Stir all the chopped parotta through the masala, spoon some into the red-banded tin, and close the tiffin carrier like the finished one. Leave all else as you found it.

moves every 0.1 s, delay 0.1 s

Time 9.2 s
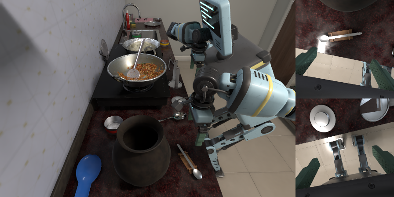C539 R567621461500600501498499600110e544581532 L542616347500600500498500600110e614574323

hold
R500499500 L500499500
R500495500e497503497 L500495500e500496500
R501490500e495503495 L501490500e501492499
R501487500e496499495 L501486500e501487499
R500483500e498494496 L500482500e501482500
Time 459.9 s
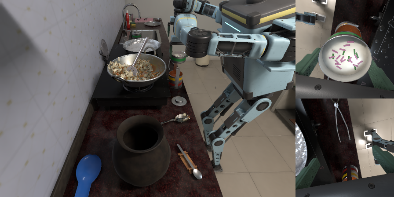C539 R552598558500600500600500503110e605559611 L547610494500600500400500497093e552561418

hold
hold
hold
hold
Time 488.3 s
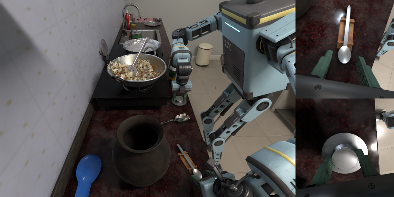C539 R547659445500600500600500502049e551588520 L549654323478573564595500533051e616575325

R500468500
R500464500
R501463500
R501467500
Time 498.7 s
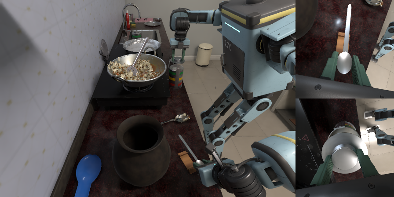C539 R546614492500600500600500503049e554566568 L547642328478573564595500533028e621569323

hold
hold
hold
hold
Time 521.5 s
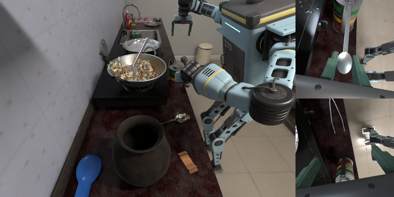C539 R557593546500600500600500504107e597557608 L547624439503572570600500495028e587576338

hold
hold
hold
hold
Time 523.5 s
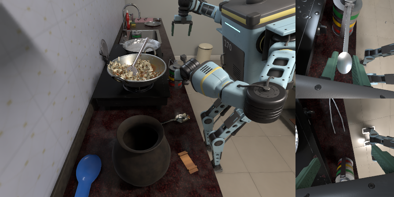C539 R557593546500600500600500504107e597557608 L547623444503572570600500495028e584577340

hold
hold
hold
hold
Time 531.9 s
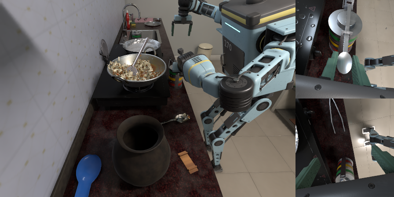C539 R557593546500600500600500504107e597557608 L546624465504571570600500495028e570579355

hold
hold
hold
hold
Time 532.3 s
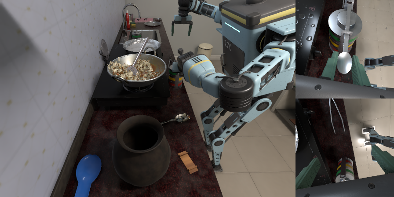C539 R557593546500600500600500504107e597557608 L546624465504571570600500495028e570579355

hold
hold
hold
hold
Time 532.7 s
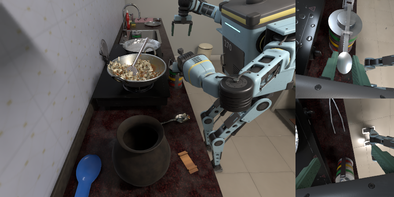C539 R557593546500600500600500504107e597557608 L546624465504571570600500495028e570579355

hold
hold
hold
hold
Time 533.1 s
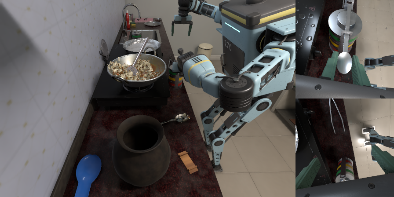C539 R557593546500600500600500504107e597557608 L546624465504571570600500495028e570579355

hold
hold
hold
hold
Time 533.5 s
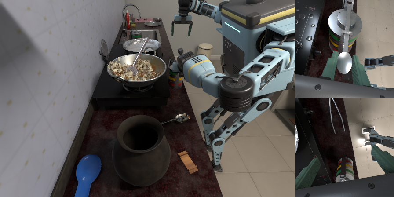C539 R557593546500600500600500504107e597557608 L546624465504571570600500495028e570579355

hold
hold
hold
hold
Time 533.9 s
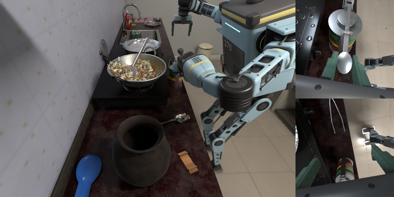C539 R557593546500600500600500504107e597557608 L546624465504571570600500495028e570579355

hold
hold
hold
hold
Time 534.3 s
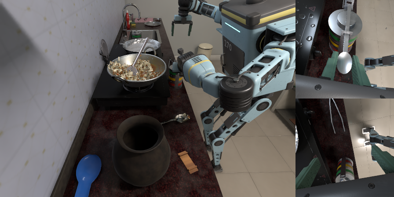C539 R557593546500600500600500504107e597557608 L546624465504571570600500495028e570579355

hold
hold
hold
hold
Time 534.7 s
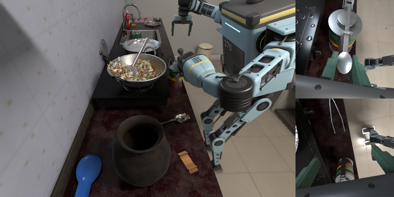C539 R557593546500600500600500504107e597557608 L546624465504571570600500495028e570579355

hold
hold
hold
hold
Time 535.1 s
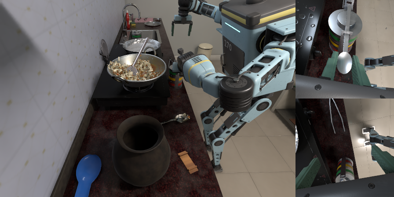C539 R557593546500600500600500504107e597557608 L546624465504571570600500495028e570579355

hold
L500500503
L500500507
L499500509
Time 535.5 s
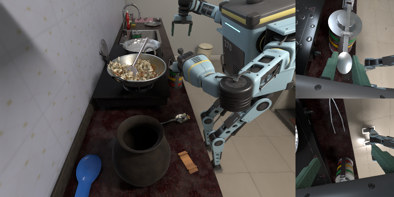C539 R557593546500600500600500504107e597557608 L546624466504571570600500495028e570579355

L499500509
L500500509
L501500511
L500501512
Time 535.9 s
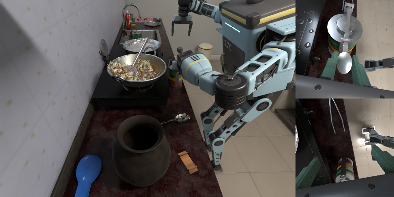C539 R557593546500600500600500504107e597557608 L546624470504571570600500495028e568580358

L500501511
L500500506
hold
L500500500
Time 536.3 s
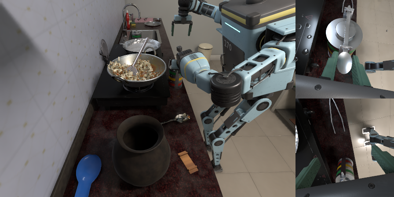C539 R557593546500600500600500504107e597557608 L546624474503571570600500495028e566580362

hold
hold
hold
hold
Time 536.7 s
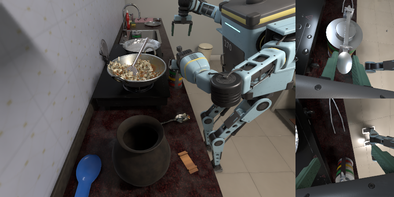C539 R557593546500600500600500504107e597557608 L546624474503571570600500495028e566580362

hold
hold
hold
hold
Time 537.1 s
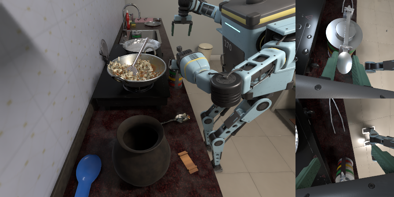C539 R557593546500600500600500504107e597557608 L546624474504571570600500495028e566580362

hold
hold
hold
hold
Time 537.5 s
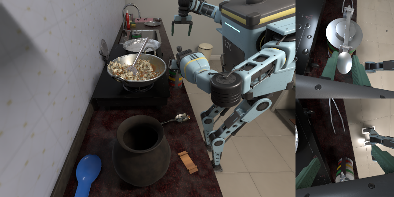C539 R557593546500600500600500504107e597557608 L546624474504571570600500495028e566580362

hold
hold
hold
hold
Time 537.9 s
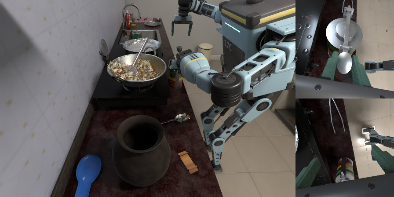C539 R557593546500600500600500504107e597557608 L546624474504571570600500495028e566580362

hold
hold
hold
hold
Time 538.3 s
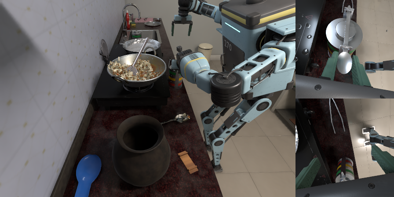C539 R557593546500600500600500504107e597557608 L546624474504571570600500495028e566580362

hold
hold
L500500500500500500522
hold
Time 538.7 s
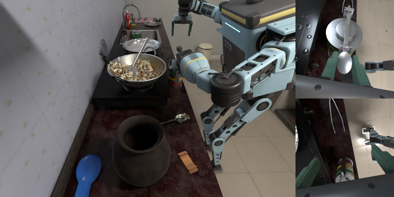C539 R557593546500600500600500504107e597557608 L546624474504571570600500495028e566580362

hold
hold
L500499499
L500494495
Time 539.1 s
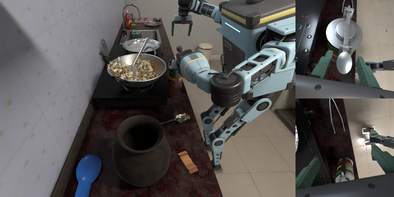C539 R557593546500600500600500504107e597557608 L546624474504571570600500495050e566580362

L499488489500500500504
L500482482e507486484
L502476477500500500521
L506470474
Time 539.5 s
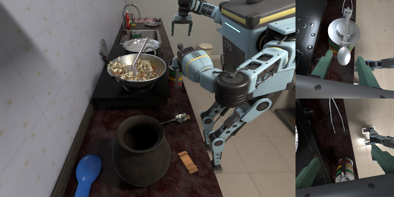C539 R557593546500600500600500504107e597558608 L546618468503571570600500495050e568577358

L509467472500500500539
L511465471
L512466472500500500540
L512467474499500500527
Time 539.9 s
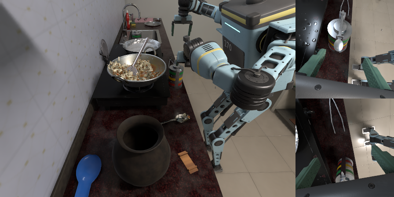C539 R557593546500600500600500504107e597558608 L550603455503571570600501495084e575569347

L511470476499501499519
L507478483
L504486489500500500500
L502493494
